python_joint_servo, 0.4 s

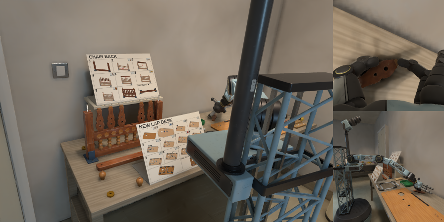R joints 30 85 -9 37 60 32 -12, 1015 -497 762, 67 0 -74, 36 -88 32, 46, tips 0 -36 158, 30 125 157, 0 33 160, -30 125 157. Torso joints 535. Base. Camera -519 640 1469, 85 -38 -35, -39 -92 6
arm.servo_j([0.525, 1.489, -0.160, 0.642, 1.042, 0.560, -0.203])
arm.gripper.move(0.046)
arm.move_thumb(0.000, -0.036, 0.158)
arm.move_index(0.030, 0.125, 0.157)
arm.move_middle(0.000, 0.033, 0.160)
arm.move_ring(-0.030, 0.125, 0.157)
torso.move(0.535)
base.move(0.000, 0.000, 0.000)

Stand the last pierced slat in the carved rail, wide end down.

arm.servo_j([0.522, 1.442, -0.150, 0.696, 1.043, 0.550, -0.215])
arm.move_thumb(0.000, -0.036, 0.159)
arm.move_ring(-0.030, 0.125, 0.158)
